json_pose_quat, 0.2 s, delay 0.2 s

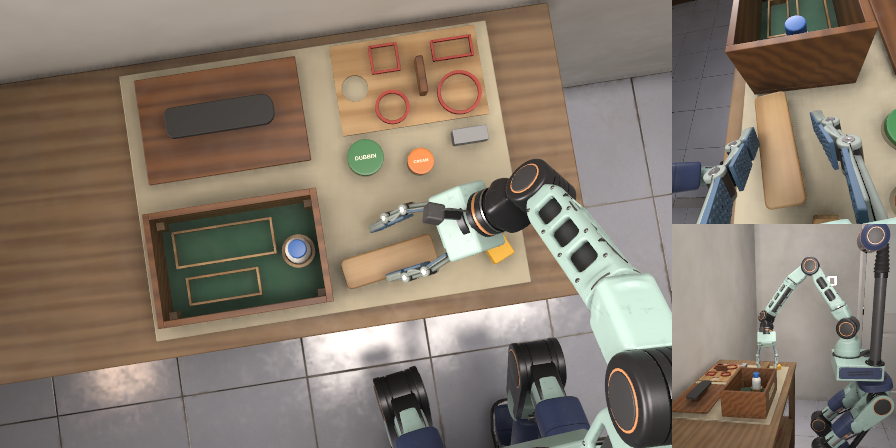R 432 128 81, -8 66 -75, 99 11 -1, 66. Base. Camera 389 236 1406, 7 -3 -100, -22 -98 1
{"arm": {"position": [0.432, 0.128, 0.081], "rotation": [0.266, -0.624, -0.696, -0.235], "gripper": 0.066}, "base": [0.000, 0.000, 0.000]}

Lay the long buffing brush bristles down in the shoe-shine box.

{"arm": {"position": [0.417, 0.127, 0.086], "rotation": [0.263, -0.628, -0.693, -0.237]}}
